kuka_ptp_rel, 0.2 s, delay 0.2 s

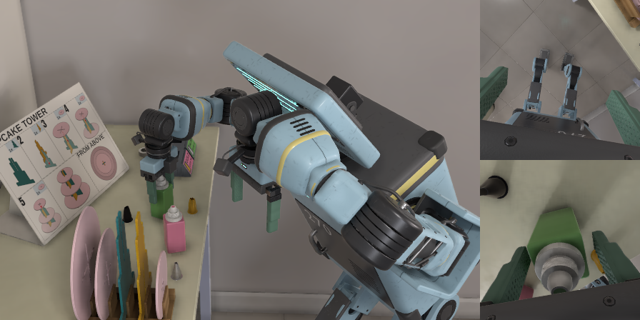R joints -21 74 59 128 87 -103 86, 311 -478 76, -1 0 -100, -87 -49 1, 70. L joints 154 20 -81 100 -52 103 -93, 363 47 345, 0 0 -100, 0 -100 0, 110. Torso joints 390. Base. Camera 969 937 1096, -47 -72 -51, -84 54 0

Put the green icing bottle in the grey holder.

R: GRIP(46.0)
